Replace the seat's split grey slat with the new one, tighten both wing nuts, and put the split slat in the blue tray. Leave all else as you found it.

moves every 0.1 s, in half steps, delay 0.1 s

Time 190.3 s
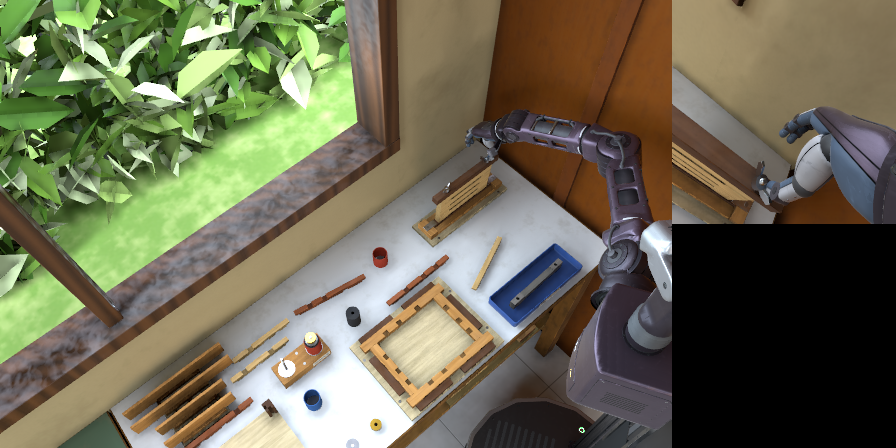C558 R567847520500600501438500579056t507507603i520575605m505576605r492534555l482532550e627781456

R502496508t508485498e480508503
R508496526
R507496520
R506500500t500492498
R505500482t503494499
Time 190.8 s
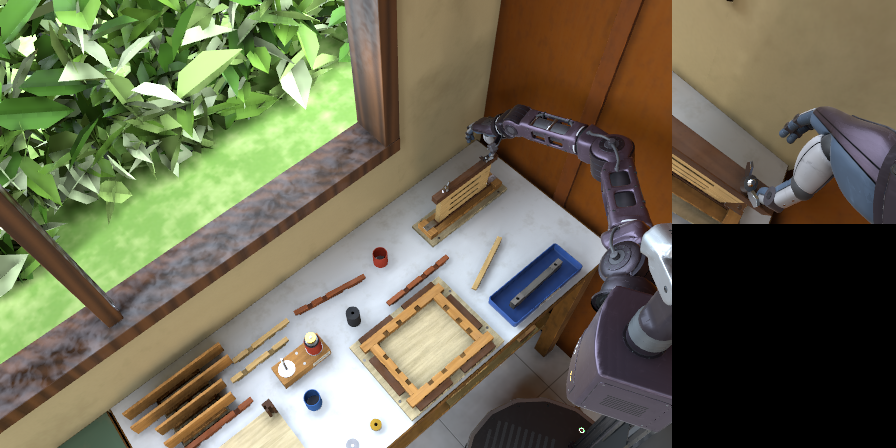C558 R567847523500600500439500579065t513497602i520575605m505576605r492534555l482532550e623782456

R504500472t502494499
R498498470
R490500473t505491498
R491500479t506489498
hold
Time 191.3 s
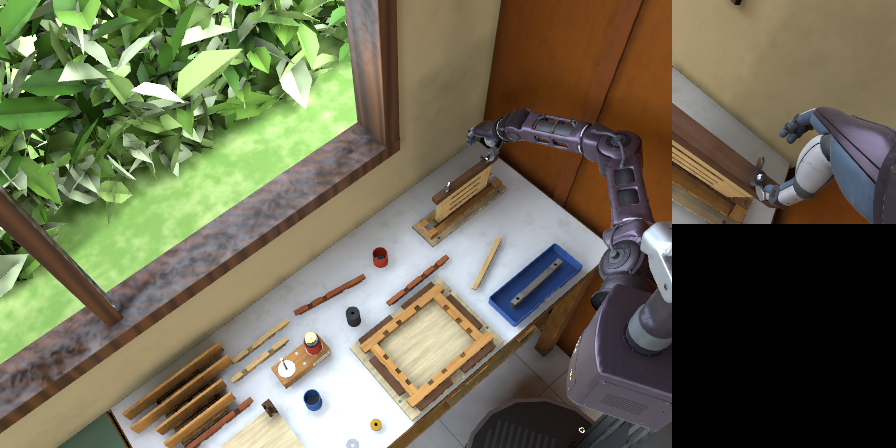C558 R567847520500600500439500579060t507503602i520575605m505576605r492534555l482532550e627780456

R495500488
Rt508489498
hold
R500500498
R505500512
R507500516t508490499
R504498504t506492499
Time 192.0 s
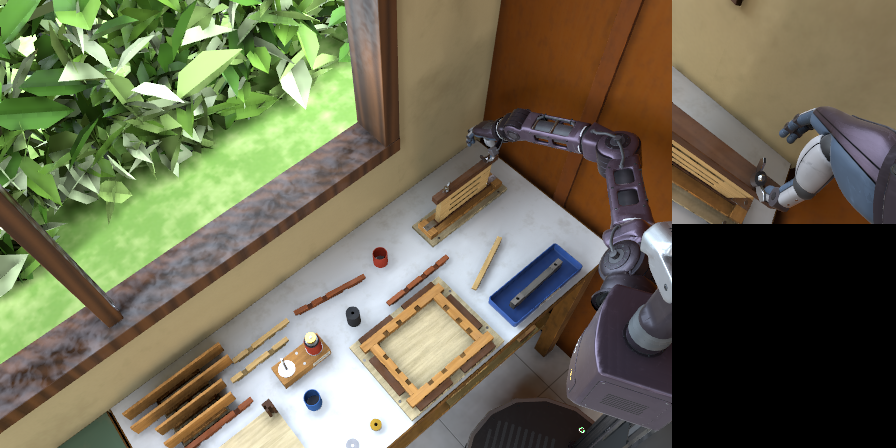C558 R568847521500600500438500579063t510500602i520575605m505576605r492534555l482532550e625781456

R499498490t500495499
R493498478t503495499
R488500475t503495499
R484500475t506494499
R483500479
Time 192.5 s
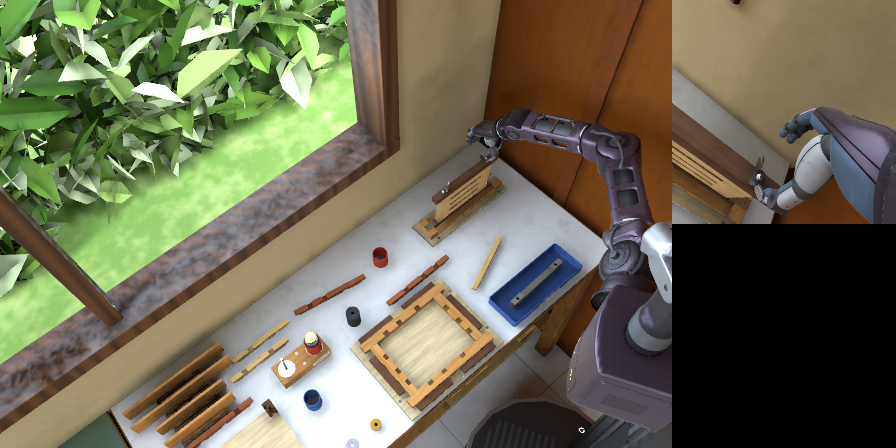C558 R567847520500600500439500579063t506500602i520575605m505576605r492534555l482532550e627780456

Rt510492499
Rt511492499
Rt511493500
Rt512493500
R496500492
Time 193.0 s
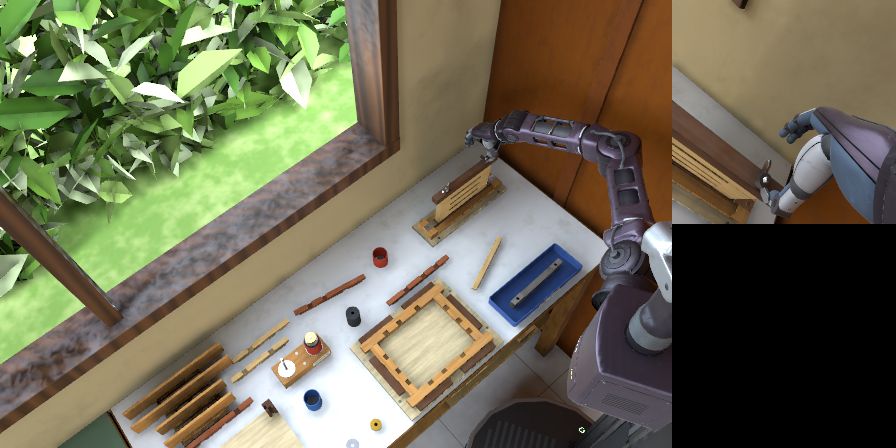C558 R566847519500600500438500579062t501501600i520575605m505576605r492534555l482532550e626780456

R504500506t513493500
R513500517
R511500513t512493500
R504500500t509495500
R493500486
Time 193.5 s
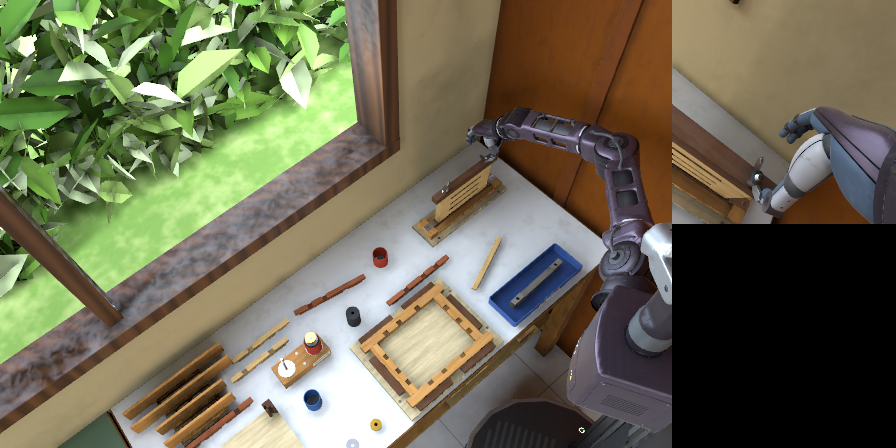C558 R568847521500600500438500579065t511498601i520575605m505576605r492534555l482532550e625781456

R487500477
R478500475
R474500476
R477500479
Rt513494500
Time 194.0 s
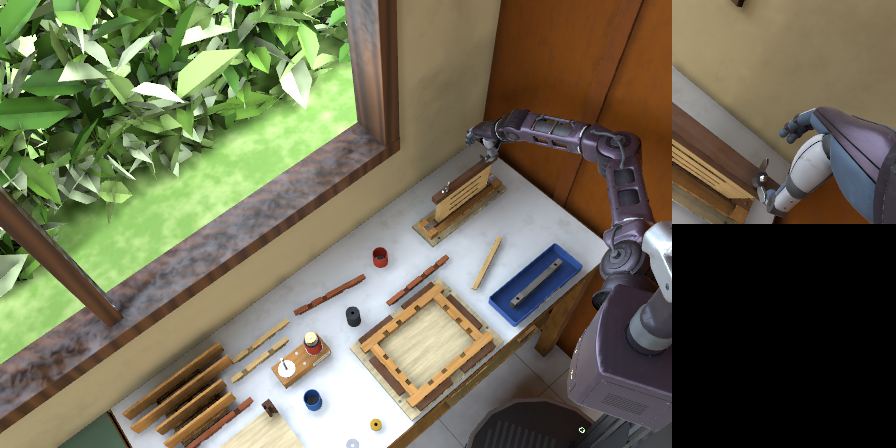C558 R566847519501600500438500579064t503499601i520575605m505576605r492534555l482532550e626781456

hold
Rt515495500
hold
R498500498
R513500509t515495501
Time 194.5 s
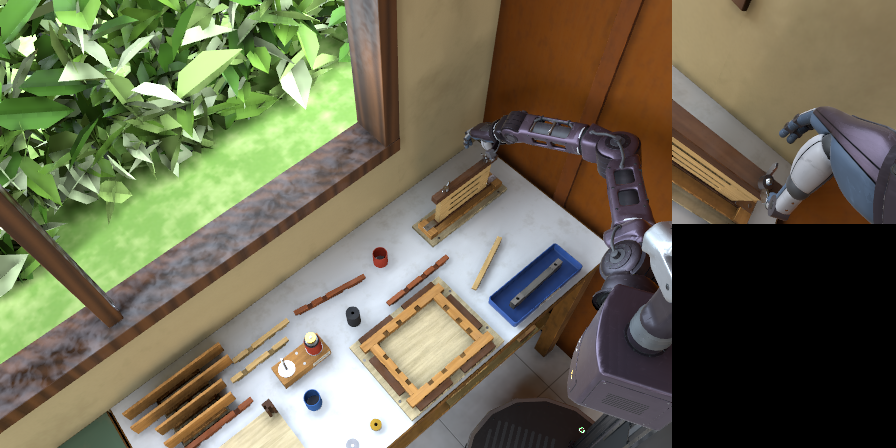C558 R565847518500600500438500578066t504497600i520575605m505576605r492534555l482532550e626781456

R517498513
R508498505t511497500
R496500492
R485500481
R475498480
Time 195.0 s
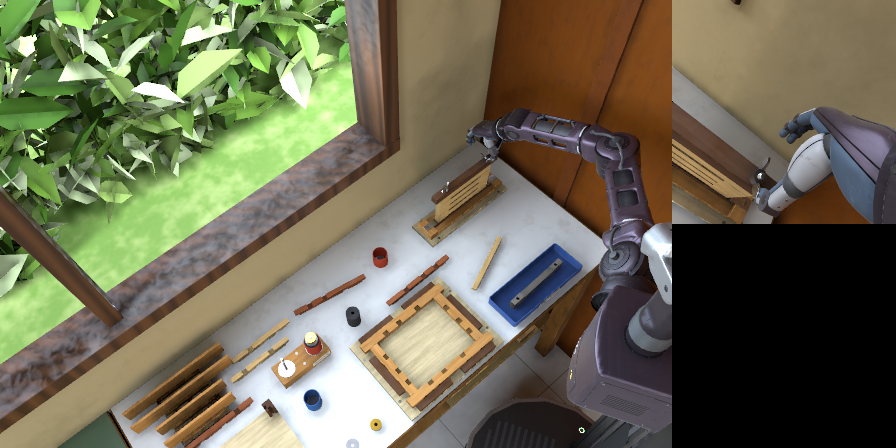C558 R567847520500600500438500579066t513497601i520575605m505576605r492534555l482532550e626781456

R465498484t507497500
R465498488t510497500
R473498490
Rt516500501
R483498491
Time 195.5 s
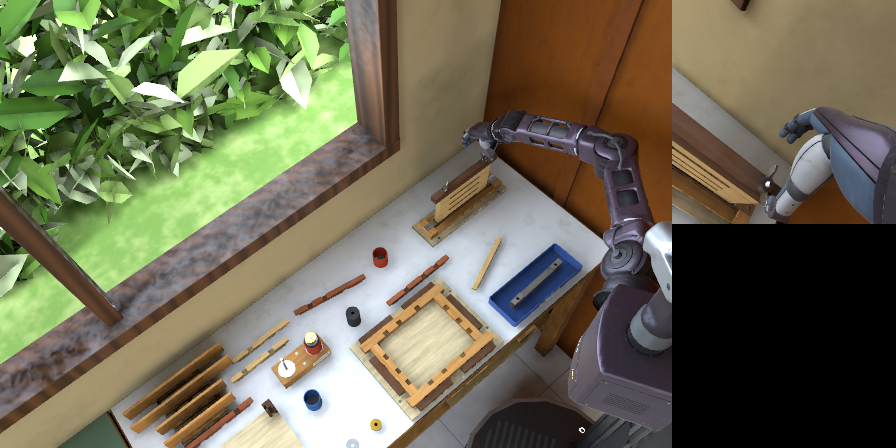C558 R564847519501600500438500578067t503496600i520575605m505576605r492534555l482532550e624782456

Rt517501502
R488500493t518501502
R508500501
R529496510t519501501
R527476508
R506454500t511501500
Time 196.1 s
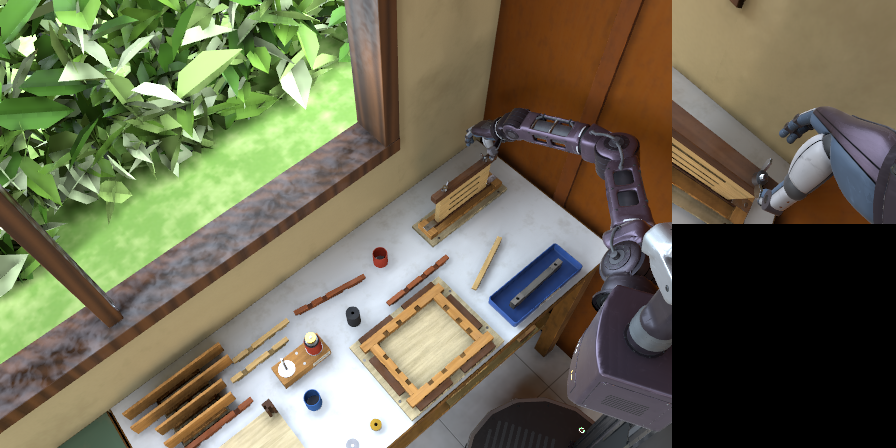C558 R567846520500600500438500578065t514498602i520575605m505576605r492534555l482532550e625781456

R470454474
R441472452t499503501
R422490435t493505502
R414498431t493504502
R414500431t495502501
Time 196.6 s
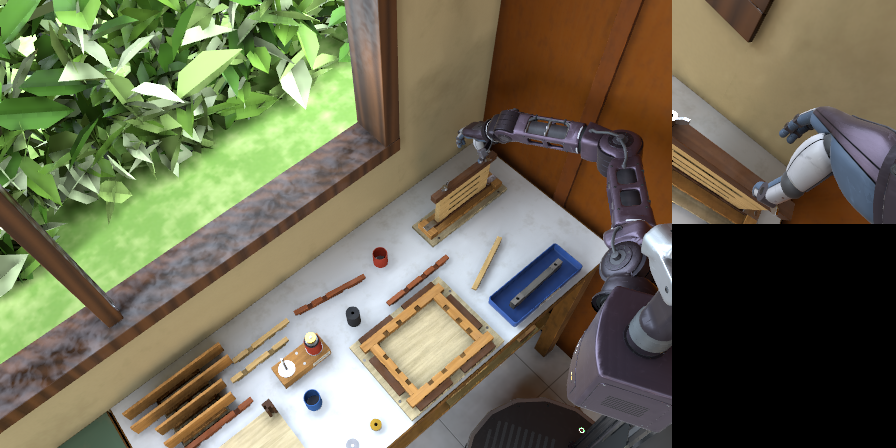C558 R555840510500600500439500579061t515502604i520575605m505576605r492534555l482532550e625780456

R413500429e458522503
R413500429t499501500e454522501
R418500433
R445500453
hold
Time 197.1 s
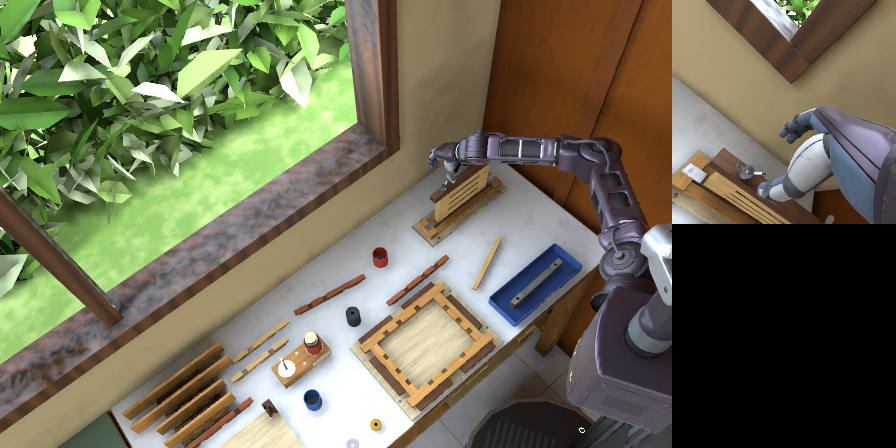C558 R537840496500600500439500579060t513503604i520575605m505576605r492534555l482532550e616784457

hold
hold
hold
hold
R492512493
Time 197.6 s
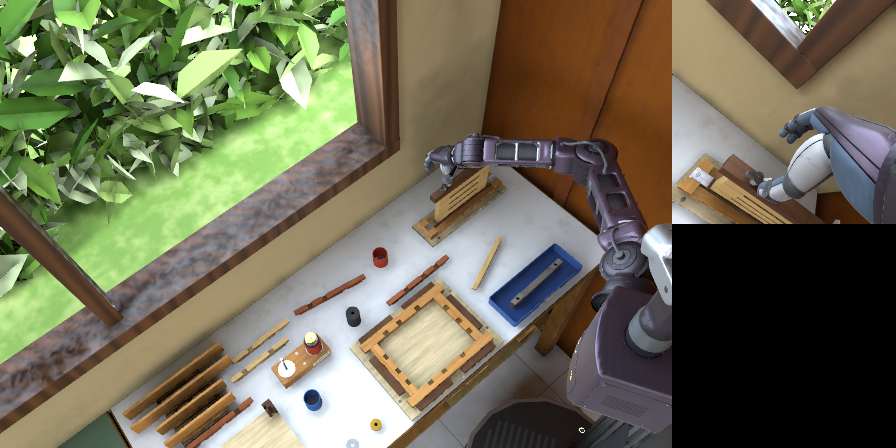C558 R536840495500600500439500579060t513503604i520575605m505576605r492534555l482532550e615785456

R487526491
R489536491
R496532494
R500520498
hold
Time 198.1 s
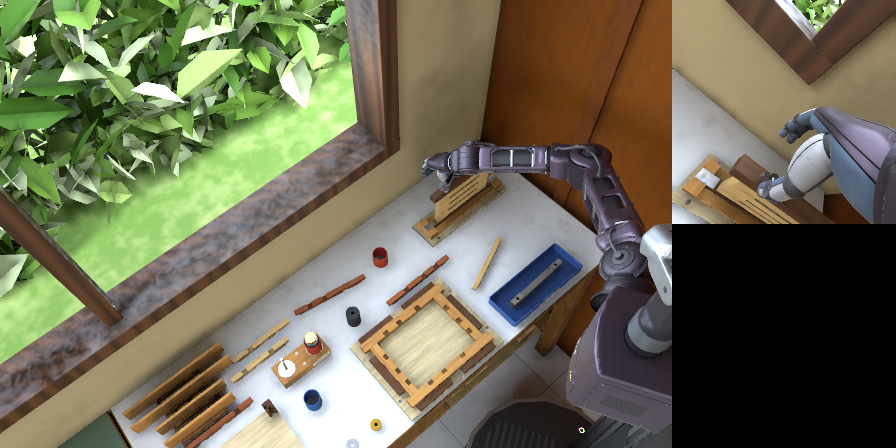C558 R534846494500600500439500579060t513503604i520575605m505576605r492534555l482532550e612788456

hold
hold
R486498499
R474498504
R467498510
R471498518
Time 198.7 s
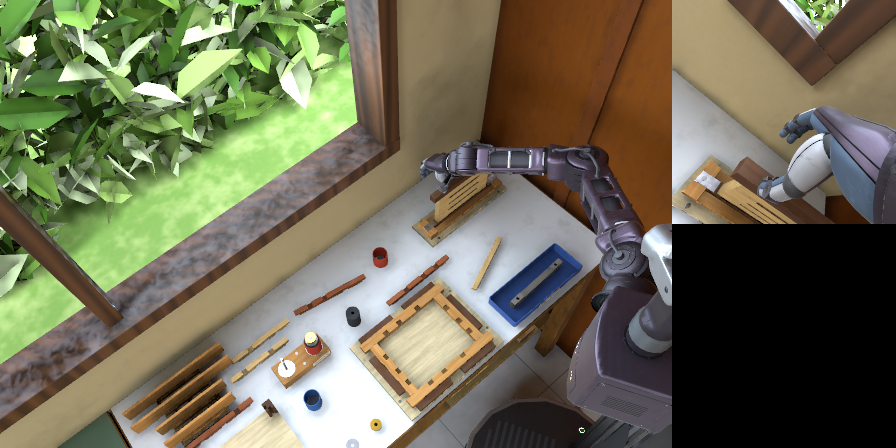C558 R532847495500600500439500579061t512502604i520575605m505576605r492534555l482532550e608790455

R477498523
R486500527
R498500528t501504501
R508498526t500505501
R523498515
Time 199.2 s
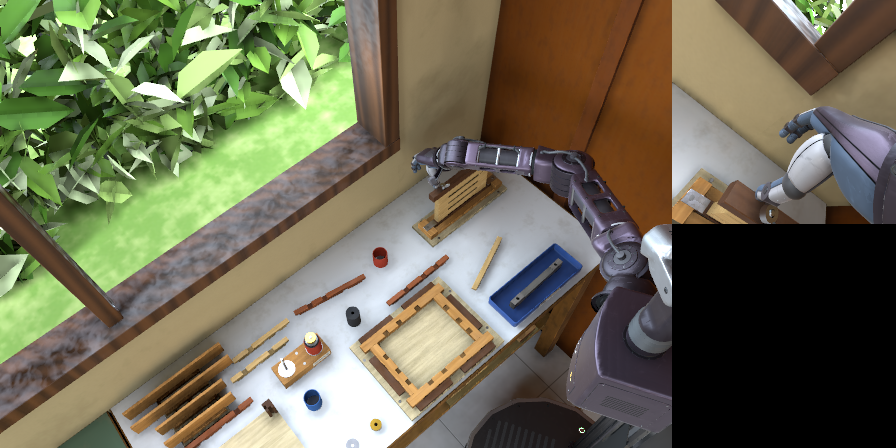C558 R528847500500600500439500579063t514500604i520575605m505576605r492534555l482532550e603791454

R534498502t498506501
R540500496
R538500494t495503500
R533500490t494501499
R529500484t494499499
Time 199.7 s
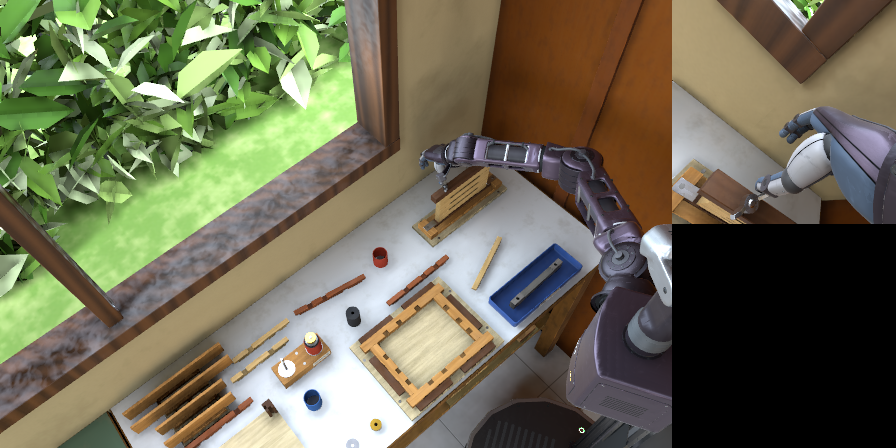C558 R535846502500600500439500579056t515507605i520575605m505576605r492534555l482532550e611789456

R522500475t495497499
R514500467t495495499
R504500466t496493499
R492500468t498492499
R479498479t501491499
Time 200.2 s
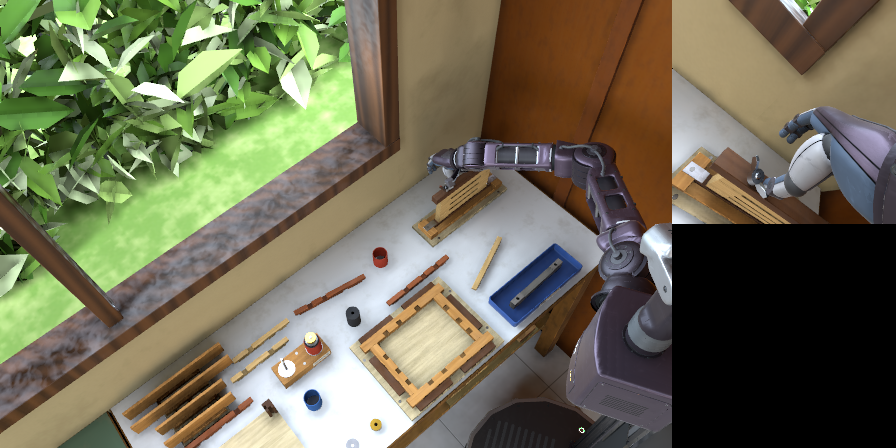C558 R538847497500600500439500579055t509508604i520575605m505576605r492534555l482532550e615788456

R465498490t503492500
R460498497t505493500
R462498498t508497501
R466498502t510500501
R469498510t510502501
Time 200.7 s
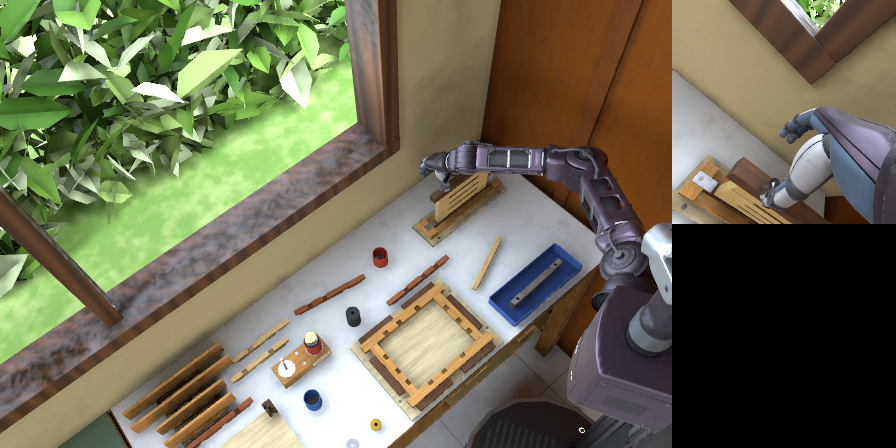C558 R532847496500600500439500579065t507498603i520575605m505576605r492534555l482532550e608791455

R477498519t509504501
R486498527t506506501
R496498528
R508498528t500508501
R521498515t498508500
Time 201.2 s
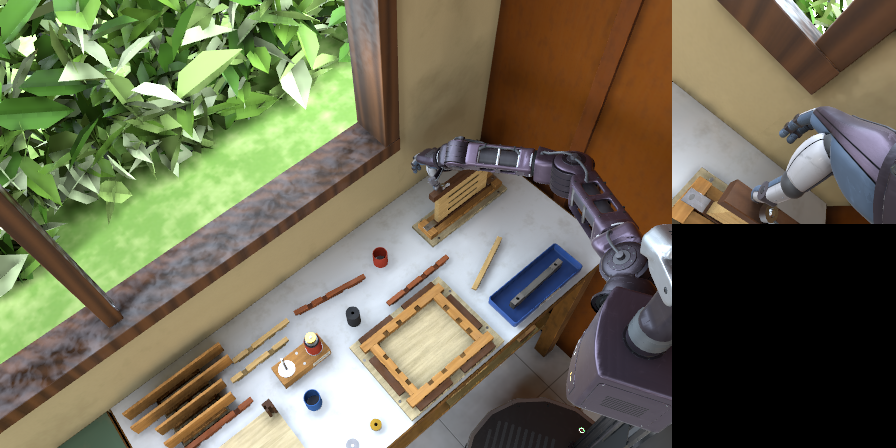C558 R528847500500600500439500579065t518498604i520575605m505576605r492534555l482532550e603792454

R534498502t496508500e533484508
R538498496t495506500
R538498494t494503500
R533500490t493501500
R529500484t492499500
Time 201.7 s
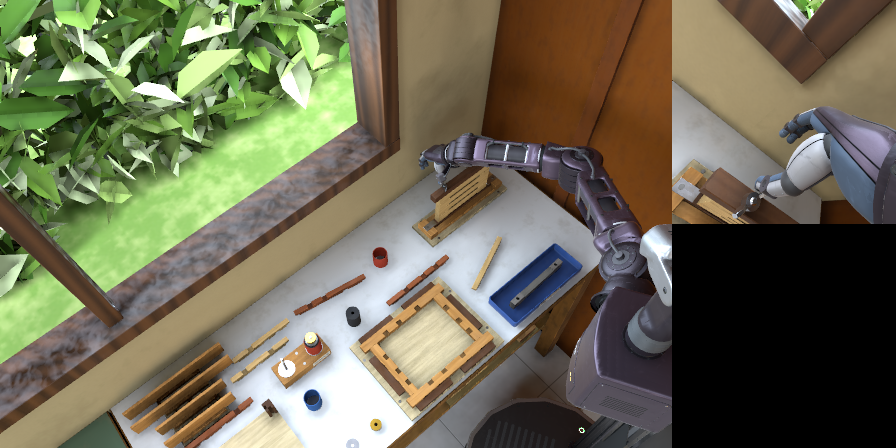C558 R535847502500600500439500579056t518507605i520575605m505576605r492534555l482532550e610789456

R522500475t492498500
R514500467t494496500
R506500466t496494499
R494500468t498492499
R479500479t500491499
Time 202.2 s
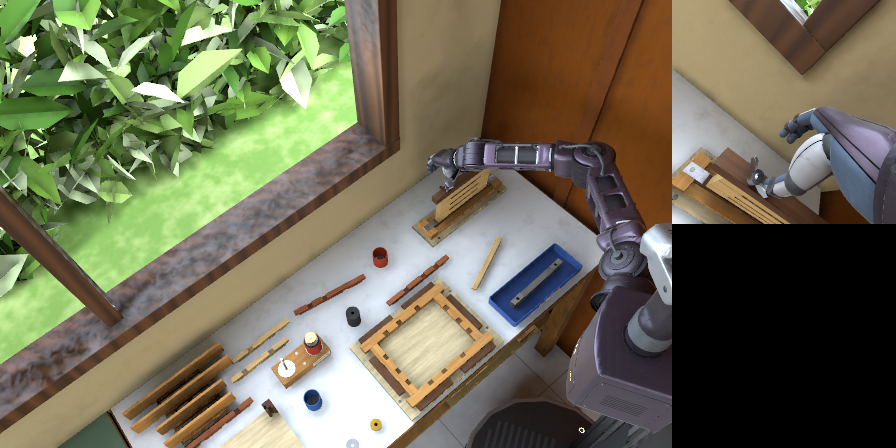C558 R538847497500600500439500579054t508508604i520575605m505576605r492534555l482532550e615787456

R465498490t503492500
R460498497t505493500
R462498498t508496500
R464498502t510499501
R469498510t511501501
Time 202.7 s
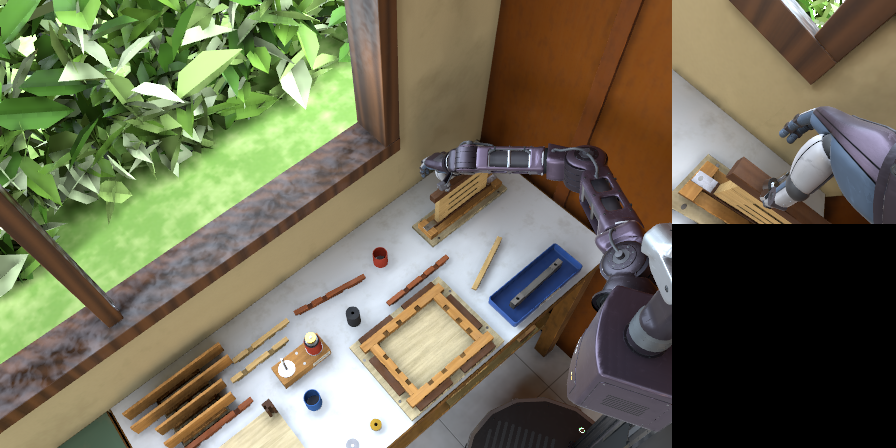C558 R533847496500600500439500579064t505499603i520575605m505576605r492534555l482532550e610790455

R477498519t510503501
R486498525t507506501
R496498528t504507501
R506498526t501508501
R523500515t499508500
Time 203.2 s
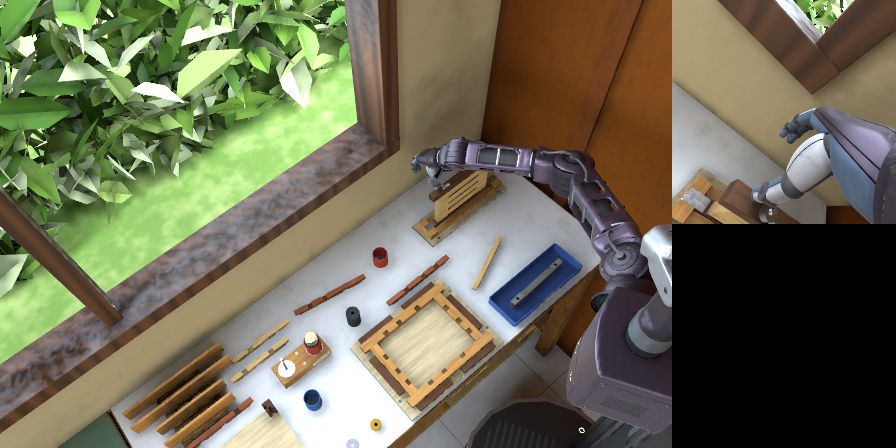C558 R528847501500600500439500579064t518498604i520575605m505576605r492534555l482532550e603791454

R534500502t497507500
R538498496t495505500
R536498494t494503500
R531500490t493501500
R529500484t492499500
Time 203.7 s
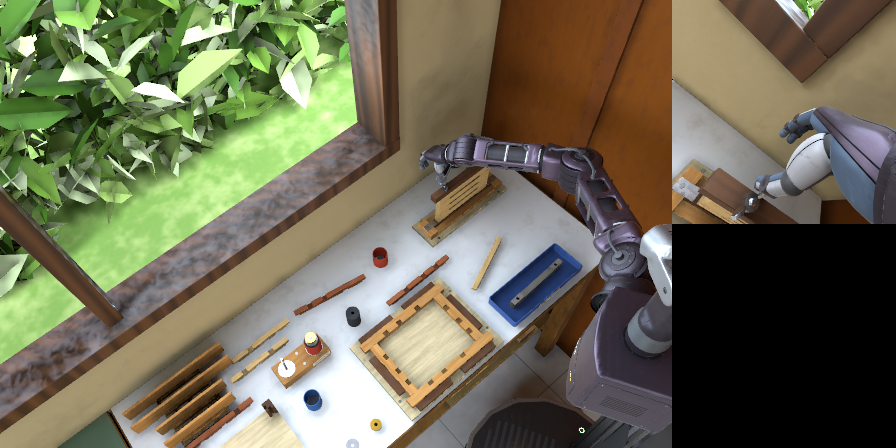C558 R534847502500600500439500579056t518507604i520575605m505576605r492534555l482532550e609790455

R523500477t492498500
R516500469t493495500
R506500466t495494499
R494498466t497492499
R479498477t500491499
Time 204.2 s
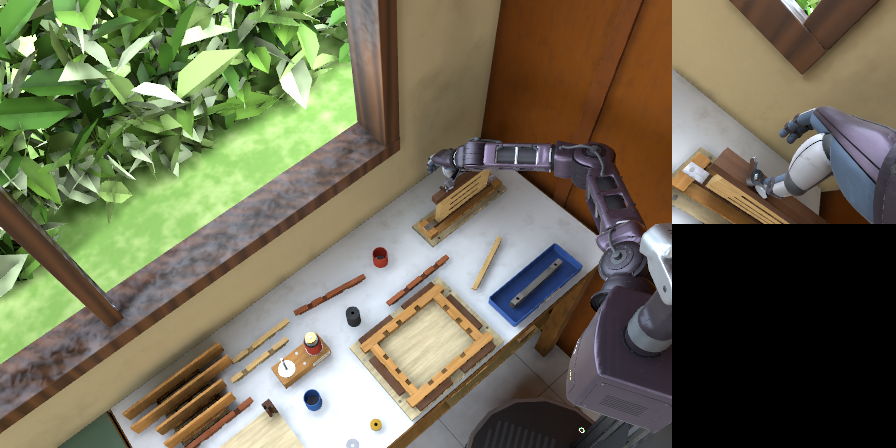C558 R538847498500600500439500579054t509509605i520575605m505576605r492534555l482532550e615788456

R465498490t503492500
R460498497t505493500
R462498498t508496501
R466498500t510499501
R468498508t511502501
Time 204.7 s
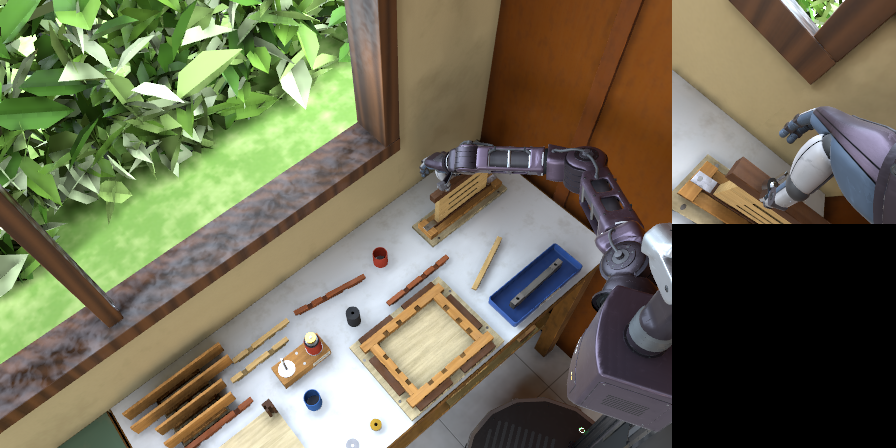C558 R533847496500600500439500579065t505498603i520575605m505576605r492534555l482532550e610790455

R477498517t510504501
R486498525t508506501
R496498526t504507501
R507498524t501508501
R521498511t499509500
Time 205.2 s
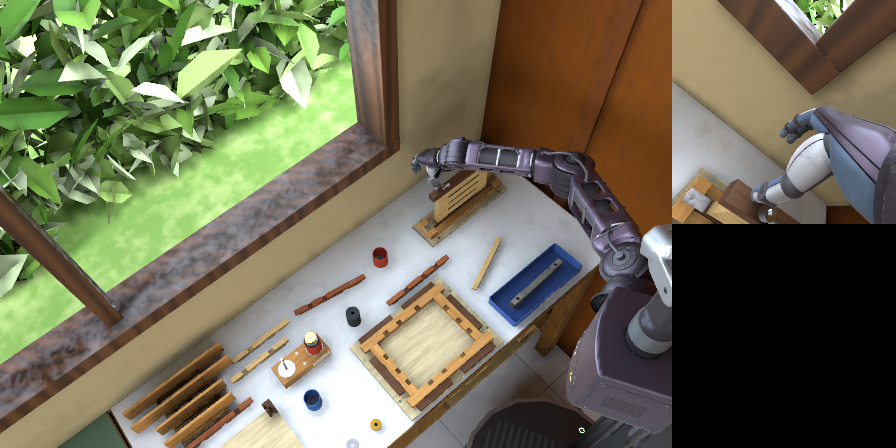C558 R528847500500600500439500579066t518497604i520575605m505576605r492534555l482532550e603792454

R530498500t497508500
R534498494t496506500
R530498492t494503500
R524498493t493501500
R520500493t492499500
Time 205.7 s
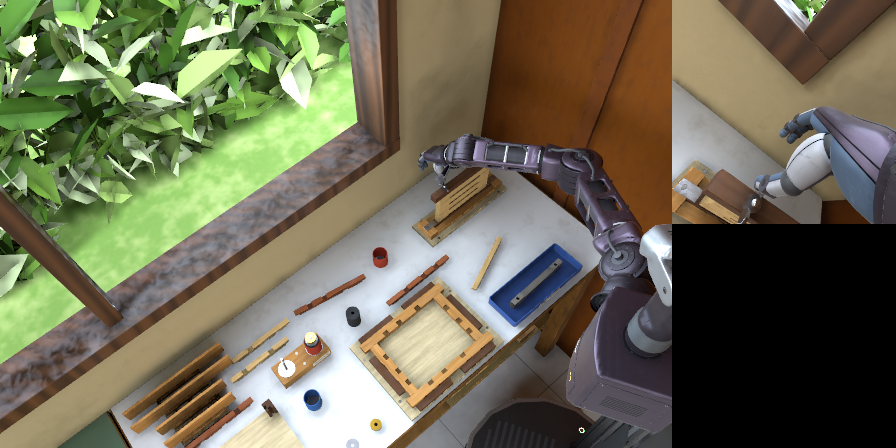C558 R533847501500600500439500579056t519507604i520575605m505576605r492534555l482532550e609790455

R516500495t491498500
R514500495t491497500
R514500493t491496499
R513500491t492495499
R511500489t494494499e510488503
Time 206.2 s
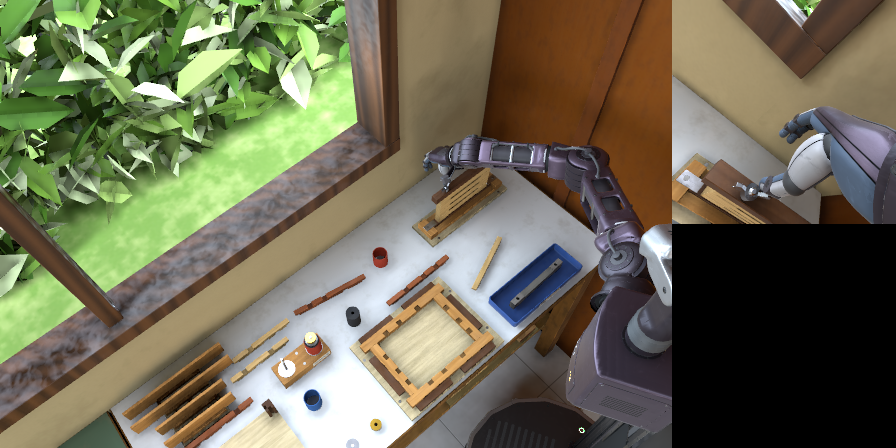C558 R536847500500600500439500579055t511508605i520575605m505576605r492534555l482532550e613789456

R507498488t497493499
R505498490t499493499
Rt500492499
Rt501492500
Rt502492500
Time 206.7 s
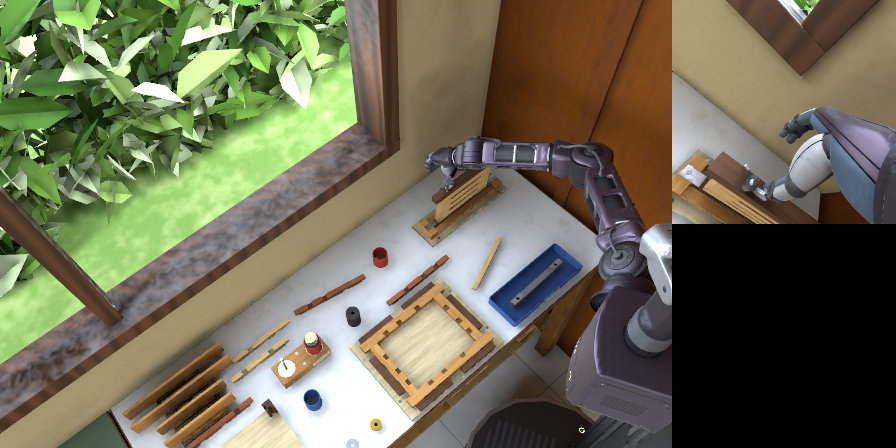C558 R538847499500600500439500579057t508506604i520575605m505576605r492534555l482532550e614788456

Rt503492500
hold
Rt503493499
Rt504493499
hold
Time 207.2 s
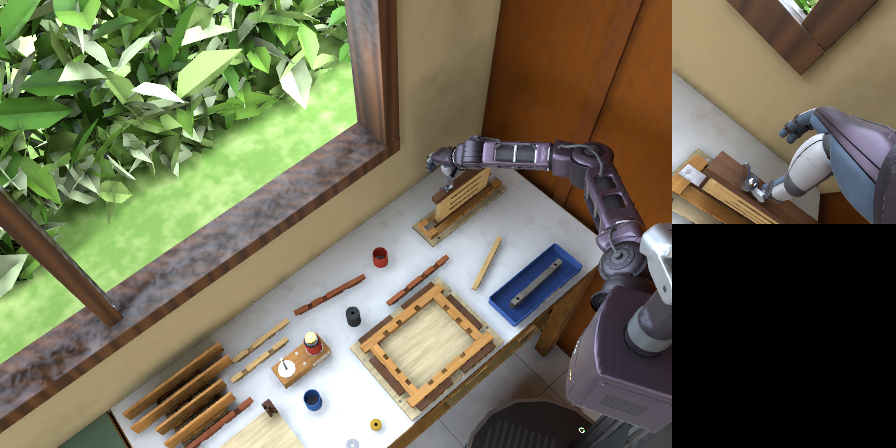C558 R538847500500600500439500579059t510504605i520575605m505576605r492534555l482532550e614788456

Rt504493499
Rt505493499
R500498494
R498500500t505493499
R494500506
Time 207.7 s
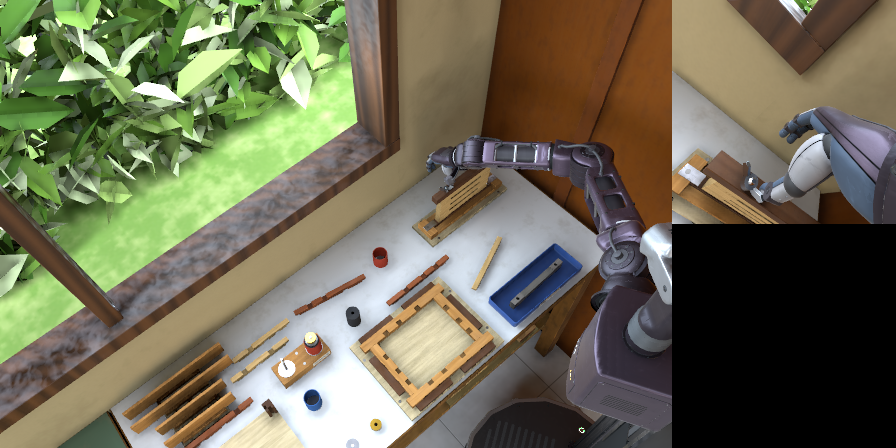C558 R538847500500600500439500579060t512503604i520575605m505576605r492534555l482532550e613788456

R496500502
R501498492
R507498478t503499500
R506498468t503499500
R500500466t503498500
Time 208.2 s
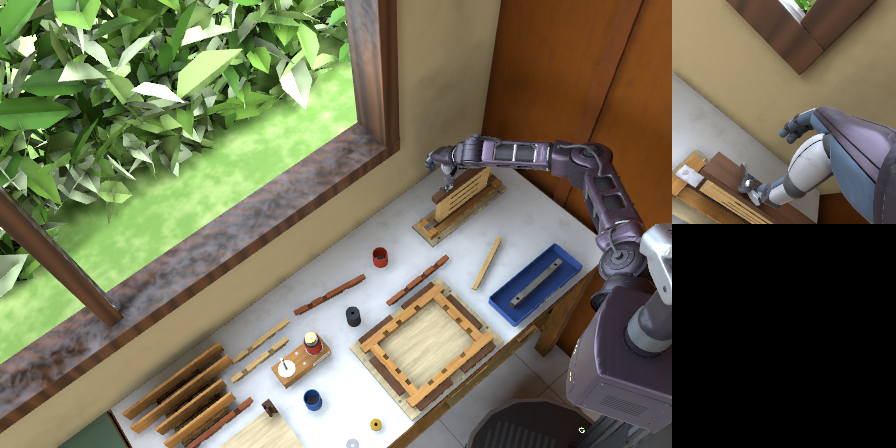C558 R538847500500600500439500579062t513501604i520575605m505576605r492534555l482532550e614788456

R492500468t504497500
hold
hold
Rt510492500
Rt511491499
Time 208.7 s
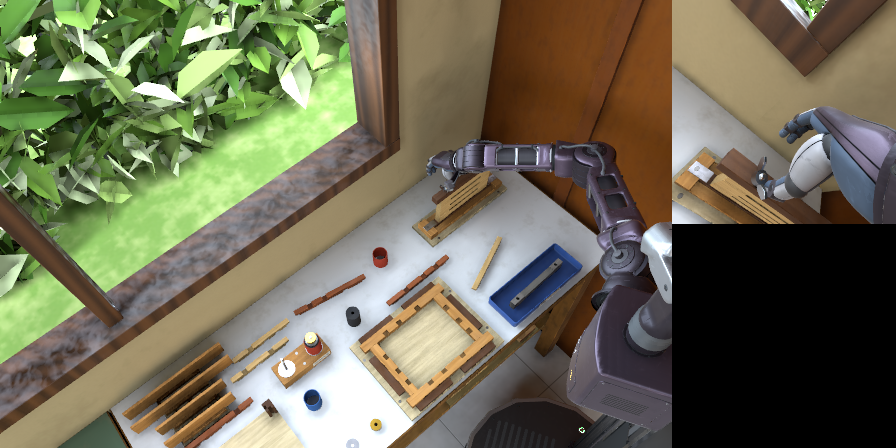C558 R538847497500600500439500579055t508508604i520575605m505576605r492534555l482532550e615787456

Rt512491499
R496500496t513490499
R501500510t514490500
R501500514
R500500504t512494499
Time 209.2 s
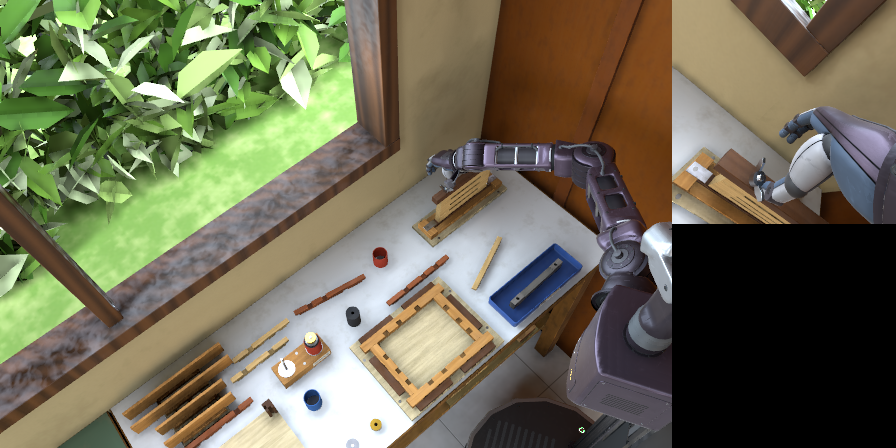C558 R538847498500600500438500579061t514502604i520575605m505576605r492534555l482532550e614788456

R495500488t508497499
R489500477t506499499
R482500471
R476500469t507498499
R476500471
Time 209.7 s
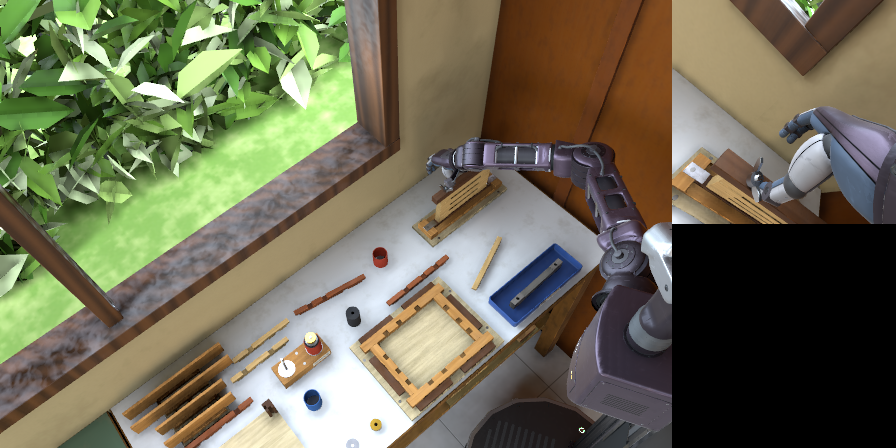C558 R538847498500600500439500579060t512503604i520575605m505576605r492534555l482532550e614788456

Rt513496500
Rt516496500
hold
hold
R502500502
R513500515t518496501
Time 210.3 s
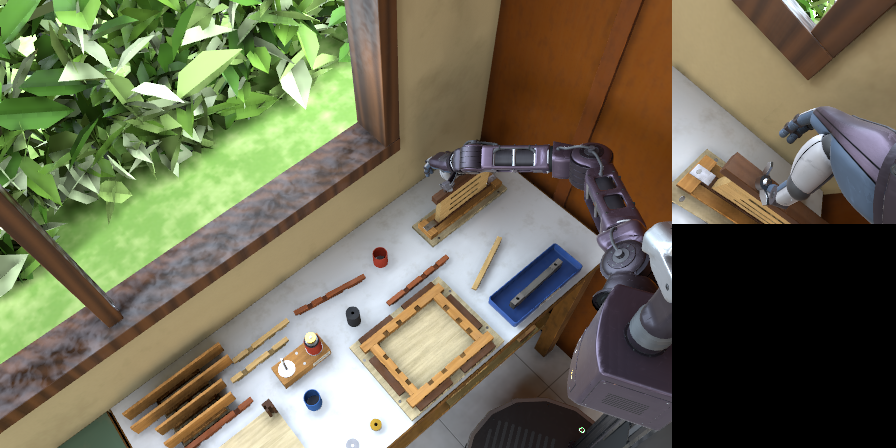C558 R536847496501600501438500579058t505505602i520575605m505576605r492534555l482532550e613788456

R513500511t517497501
R502500498
R491500485
R482500475t507499500
R474500474t507499500
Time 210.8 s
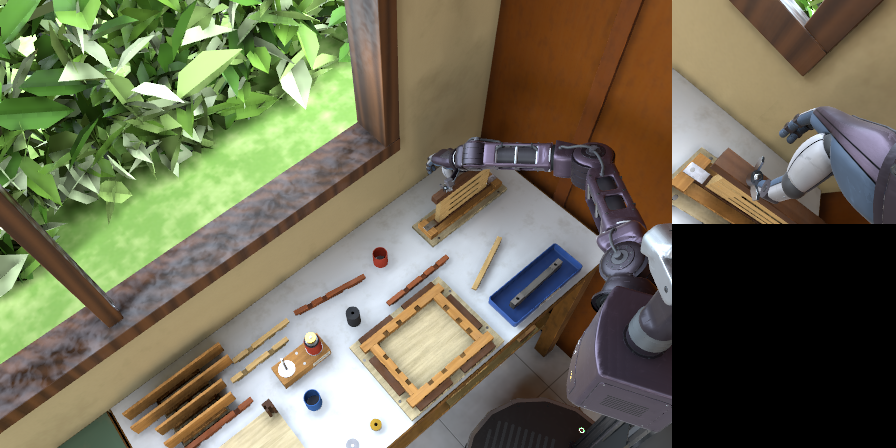C558 R538847498500600500439500579060t515503604i520575605m505576605r492534555l482532550e614788456

R472500474
R475500480
Rt516498500
Rt519497501
Rt520498501
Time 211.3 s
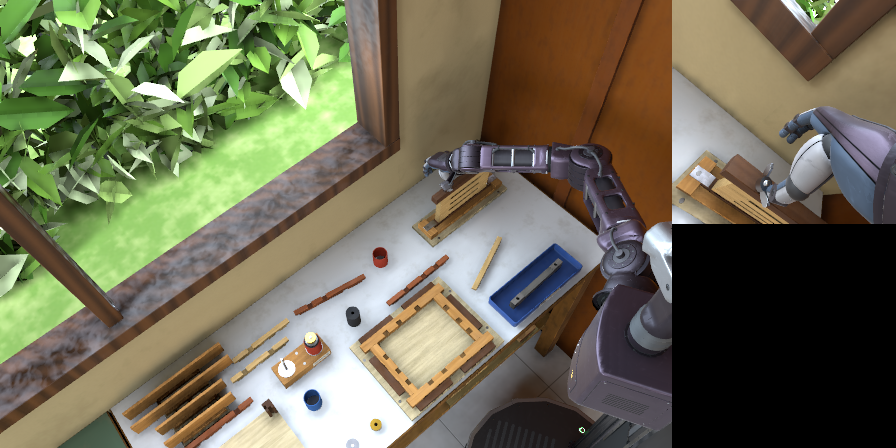C558 R535847496501600501438500579059t504504603i520575605m505576605r492534555l482532550e612789456

R489502487t520499501
hold
R493504490t520498500
R504504498
R516504503t520498500
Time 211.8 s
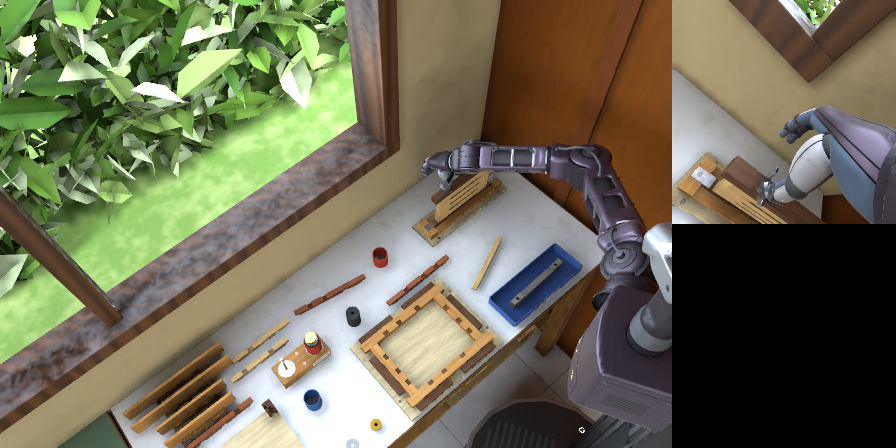C558 R535846496501600501438500579059t507504604i520575605m505576605r492534555l482532550e612789456

R512504501t518498500
R500504494
R485504485
R475504480t509496500
R465504482
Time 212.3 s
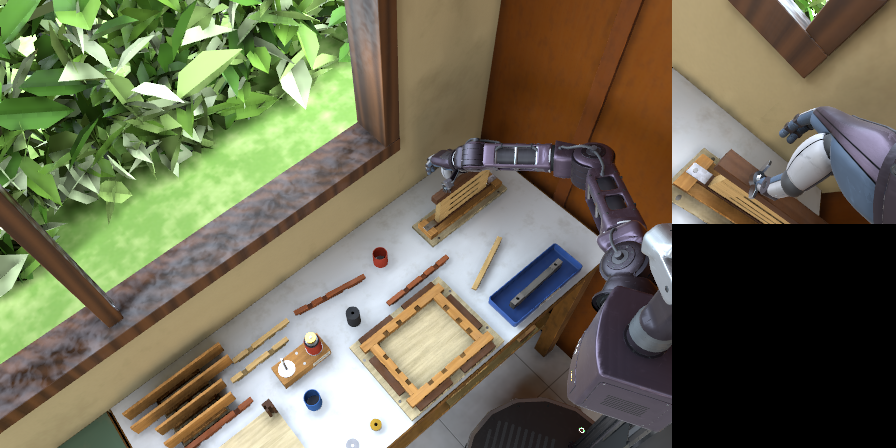C558 R537846497501600500439500579058t515505604i520575605m505576605r492534555l482532550e613788456

R459506491t512496500
R465506492t515497500
R475504490t519499500
Rt522501500
Rt524502500
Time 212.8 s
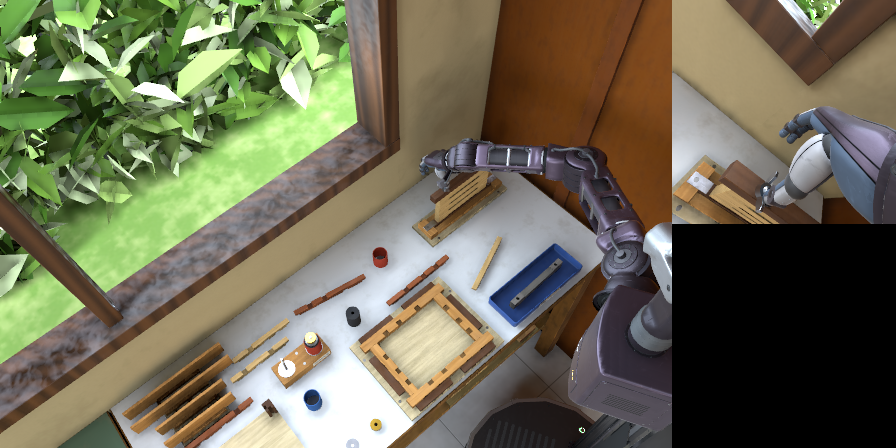C558 R533846497501600500438500579063t505500604i520575605m505576605r492534555l482532550e609790455

Rt525503500
R499504488t527489499i500513499m500513500
R524504493t527488498i500514499m500514500
R534488494t527489497
R525464490500504502500
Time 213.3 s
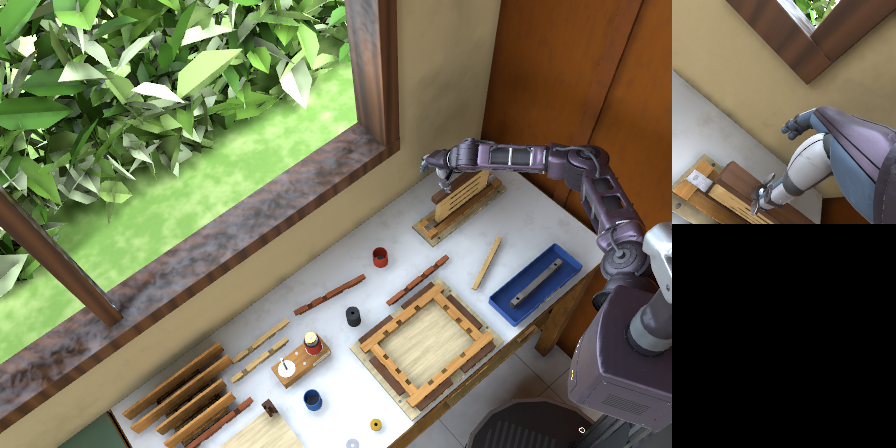C558 R535846497501600501438500578077t510497605i520587605m505586606r492534555l482532550e612789456

R517444477506502508500t517486494
R515438457517500515500t512487494
R525450448525498520500t491498500
R529464444528496524500t482503503
R528472442528496526500t484504503
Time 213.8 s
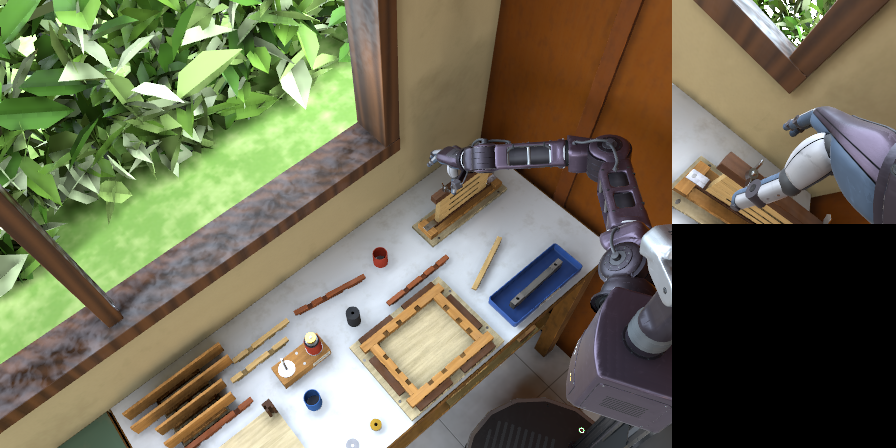C558 R541835491491599512438484577081t526486601i520589604m505590605r492534555l482532550e626779456

R526476438530496526500t491503501
R526476436530496526500t496501500
R526476438530496524500
R526474440530496526500
R524476442530496526500
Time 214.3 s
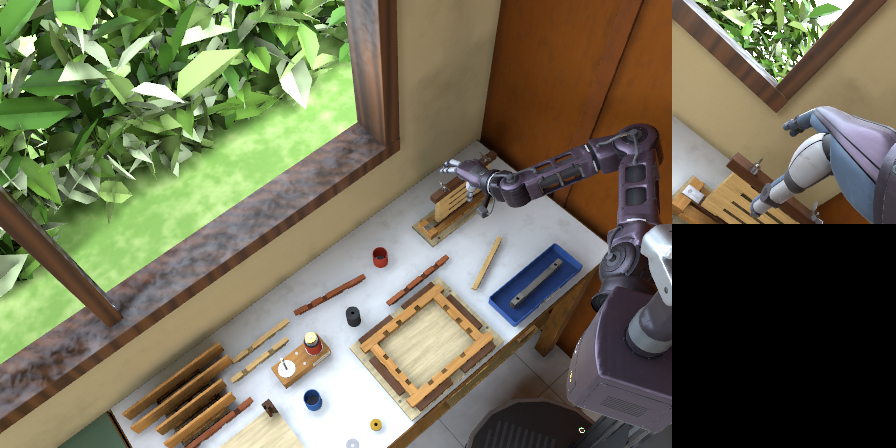C558 R547828478470589535442454568081t513489603i520589604m505590605r492534555l482532550e635772455

R524476440530494526500
R524476440530494526500
R519480451525496520500
hold
R501498490504500504500
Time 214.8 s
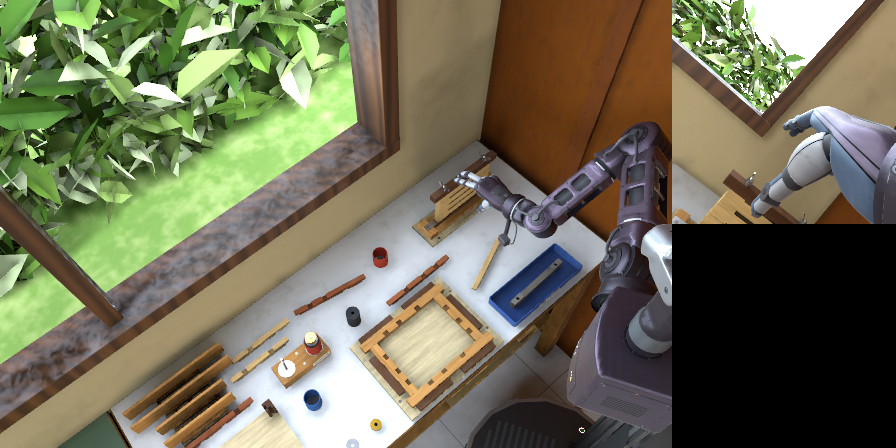C558 R552823466454573551451431554081t513489603i520589604m505590605r492534555l482532550e637771454

R498500498
hold
hold
hold
hold
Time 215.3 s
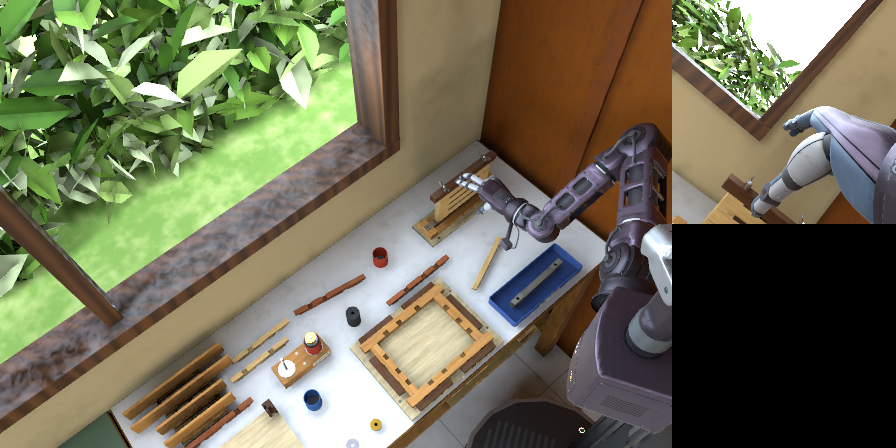C558 R552823465452571552452430552081t513489603i520589604m505590605r492534555l482532550e636772454

hold
hold
hold
hold
hold
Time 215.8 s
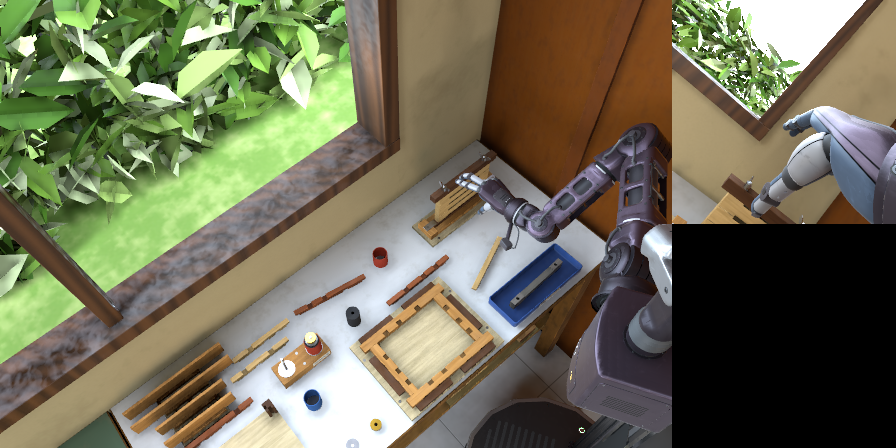C558 R552823465452571552452430552081t513489603i520589604m505590605r492534555l482532550e636772454

done
